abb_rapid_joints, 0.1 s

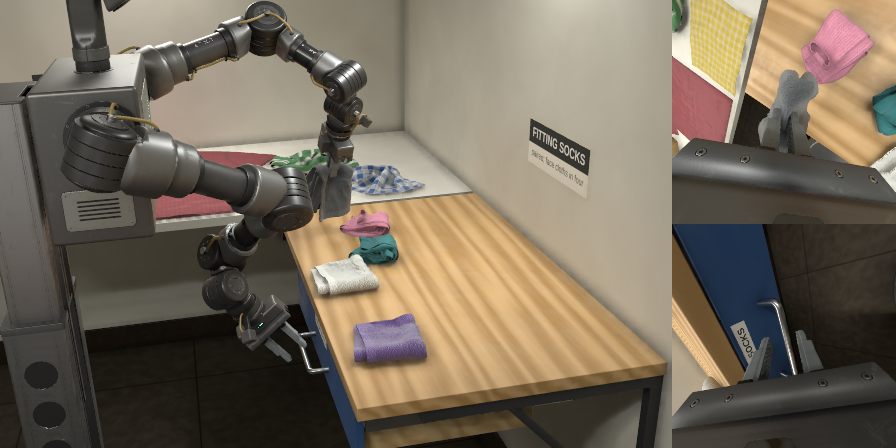R joints 66 -22 -144 96 -83 -58 144, 382 -22 734, 64 1 -77, -77 -1 -64, 34. L joints 108 27 -136 83 -79 9 -28, 560 425 985, -9 43 -90, 18 -88 -44, 11. Torso joints 783. Base. Camera 214 -1501 1608, 17 91 -37, 98 -19 -3
T_ROB_R: MoveAbsJ [65.8,-22.5,-144.3,96.4,-83.0,-57.7,143.8], vmax, fine, tool0;
T_ROB_R: g_MoveTo 34.2;
T_ROB_L: MoveAbsJ [108.1,26.6,-136.0,82.9,-78.5,9.4,-28.4], vmax, fine, tool0;
T_ROB_L: g_MoveTo 10.9;
Set_torso [782.7];
Set_base [0.0,0.0,0.0];

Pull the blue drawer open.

T_ROB_R: MoveAbsJ [64.6,-19.6,-142.0,94.0,-79.9,-59.9,136.8], vmax, fine, tool0;
T_ROB_L: MoveAbsJ [108.1,26.5,-136.0,82.8,-78.6,9.4,-28.4], vmax, fine, tool0;
T_ROB_L: g_MoveTo 5.9;
Set_base [-0.1,0.0,0.0];
